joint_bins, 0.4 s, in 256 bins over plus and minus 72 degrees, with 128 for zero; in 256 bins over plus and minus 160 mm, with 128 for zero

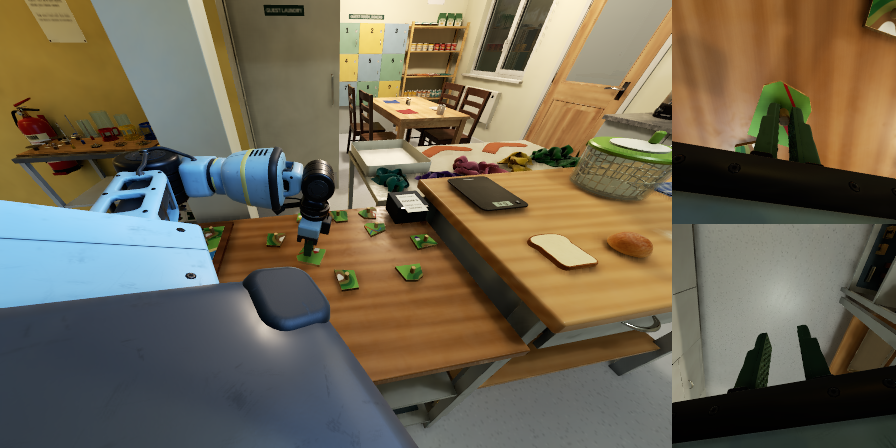R joints 126 76 -76 123 -76 107 -131, 385 -365 240, 0 0 -100, 0 100 0, 30. L joints 84 89 -63 120 85 -95 -10, 351 473 90, -13 12 -98, 66 75 0, 12. Torso joints 398. Base. Head 56 38. Camera 166 71 515, 45 65 -61, 83 -56 0

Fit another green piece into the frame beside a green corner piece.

128 128 128 128 128 128 128 69 131 162 111 125 144 147 162 1 127 128 128 128 128 128
